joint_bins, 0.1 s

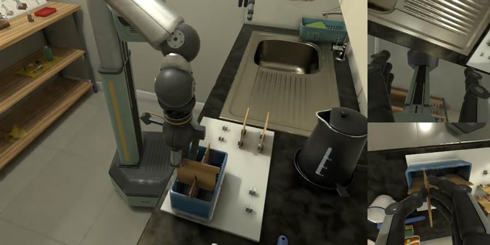R joints 10 126 -48 86 -55 45 6, 273 -714 188, 5 12 -99, 26 96 13, 0, tips 0 -9 144, 23 7 146, 0 7 146, -23 7 146. L joints 144 -3 -118 86 -63 56 -91, 482 -61 342, 0 0 -100, 0 -100 0, 126, tips 0 76 145, 23 -74 147, 0 -74 147, -23 -74 147. Torso joints 743. Base. Camera 311 -1156 693, -6 75 -66, 100 7 -1

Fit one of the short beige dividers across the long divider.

128 128 128 128 128 128 128 0 128 128 128 128 128 128 128 128 128 128 128 128 128 128 128 128 128 128 128 255 128 128 128 128 128 128 128 128 128 128 128 128 128 128 128 128
